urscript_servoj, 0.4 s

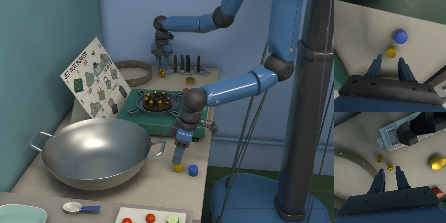R joints 28 16 68 0 -84 -100, 474 -426 56, 0 0 -100, -95 31 0, 31. L joints 26 -8 96 8 -77 -35, 405 337 59, 24 -4 -97, 15 99 0, 45. Torso joints 785. Base. Camera 409 1467 866, 2 -87 -49, -100 -1 -2
servoj([0.4906, 0.2808, 1.1801, -0.0005, -1.4644, -1.7421]) # right
rq_move(171) # right
servoj([0.4471, -0.1422, 1.6758, 0.1411, -1.3354, -0.6138]) # left
rq_move(134) # left
set_torso([0.785])
set_base([0.000, 0.000, 0.0000])

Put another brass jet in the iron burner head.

servoj([0.4888, 0.2850, 1.1529, -0.0022, -1.4410, -1.7385]) # right
servoj([0.4469, -0.1416, 1.6749, 0.1410, -1.3354, -0.6136]) # left
set_base([0.000, 0.000, -0.0001])
